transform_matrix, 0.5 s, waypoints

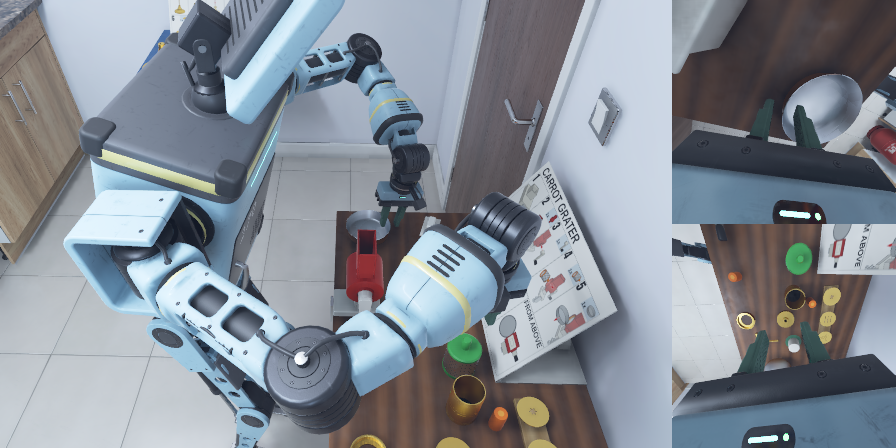R 519 -202 1132, 1 0 -100, 94 34 1, 45. L 358 281 855, -16 -7 -99, -92 -36 17, 29. Base. Camera 385 -692 1798, -13 70 -70, 98 18 0
right matrix: -0.343 0.939 0.007 0.519 0.939 0.343 0.001 -0.202 -0.001 0.007 -1.000 1.132; gripper: 0.045
left matrix: 0.365 -0.917 -0.158 0.358 -0.931 -0.359 -0.068 0.281 0.006 0.172 -0.985 0.855; gripper: 0.029
base: 0.000 0.000 0.000

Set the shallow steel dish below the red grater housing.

left matrix: 0.365 -0.918 -0.155 0.356 -0.931 -0.360 -0.061 0.280 0.000 0.166 -0.986 0.844; gripper: 0.000
